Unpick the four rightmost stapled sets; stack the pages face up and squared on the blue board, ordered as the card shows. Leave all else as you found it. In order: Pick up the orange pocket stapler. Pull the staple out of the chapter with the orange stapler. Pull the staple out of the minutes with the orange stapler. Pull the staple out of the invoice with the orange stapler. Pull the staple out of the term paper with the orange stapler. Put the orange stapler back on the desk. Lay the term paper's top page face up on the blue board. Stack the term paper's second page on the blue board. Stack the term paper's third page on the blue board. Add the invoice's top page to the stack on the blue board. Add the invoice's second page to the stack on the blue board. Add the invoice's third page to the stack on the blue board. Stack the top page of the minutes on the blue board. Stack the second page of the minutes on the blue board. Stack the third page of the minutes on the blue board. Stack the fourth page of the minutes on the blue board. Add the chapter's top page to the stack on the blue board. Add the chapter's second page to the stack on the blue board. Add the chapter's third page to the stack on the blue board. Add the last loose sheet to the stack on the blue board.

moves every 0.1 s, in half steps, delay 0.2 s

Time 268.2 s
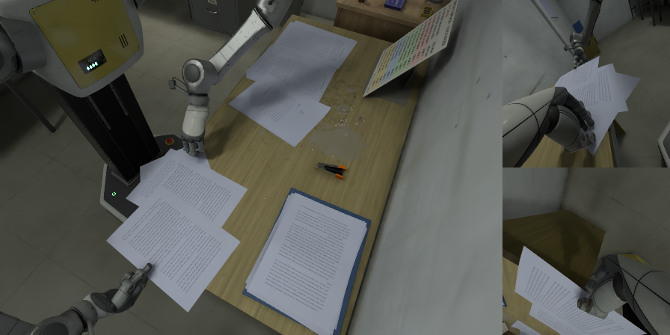C559 R431692286558500582500600500000t517541634i518559636m507547580r489543572e332625280 L452688378499600494513506599009t516462634i526437635m507437635r489456571e519590443

R504422508482502511500t501506500i501494498
R504418510488502508500t501505499i501497499 L502500502
R504416510492502506500t501508497i501491497m500500499r500500499 L502484502
R506414510492502506500t501513495i502485495m500500496r500500497 L504466502
R506412512490502508500t502517494i503481493r500500497 L522458495t500499500
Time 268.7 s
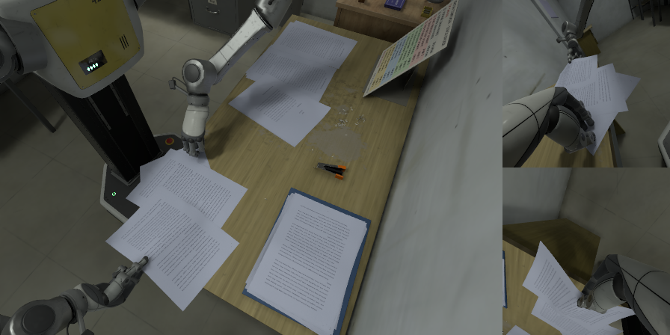C559 R432679287559513580492599489000t517542636i518558636m507547580r489543572e329609277 L452688378499600494513506599009t516462634i526437635m507437635r489456571e519590443

R507408514490502508500t502518494m500500497r500500497 L542460490
R507404516490502506500t502519493m500500497r500500497 L552464488t500498500e499440530
R509400516490504506500t502519493m500500497r500500497 L553464486
R515398515490506508500t502519493m500500497r500500497 L551464486
R525398515490512508500t502519493m500500497r500501497 L553464486
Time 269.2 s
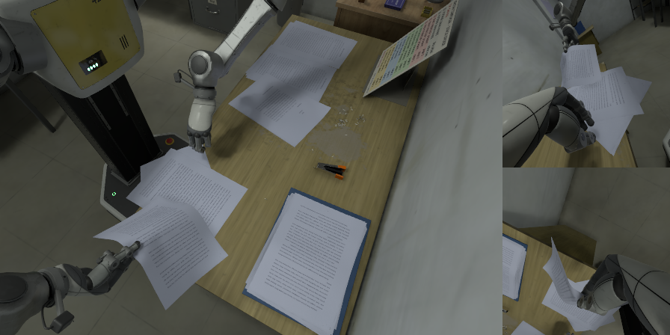C559 R434656289560524576485597481000t517541635i518556636m507547575r489544567e326593278 L459679376499600494513506599010t516463635i526437635m507437635r489456571e519579449

R543404514492522508500t502519493m500500497r500501497e522460497 L553468486
R559416514494530506500t502519493m500500497r500501497 L555472486500498500500
R568436511496534504500t502519493m500500497 L557476486
R572456511498538502500t502519493m500501497r500501498 L559480484500496500500
R572464509500540502500t502519494 L561486484500494500500
